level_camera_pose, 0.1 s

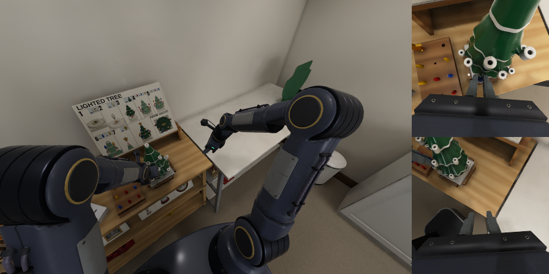R 1 559 462, -43 89 14, 32 0 95, 28. L -273 632 357, -13 89 44, 96 0 29, 12. Base. Camera 740, 0 71 70, 100 0 0
R500640366457589514532500595028 L432658339487589544596500529012 B500500500

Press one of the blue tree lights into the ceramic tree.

L432659339487589544596500529000
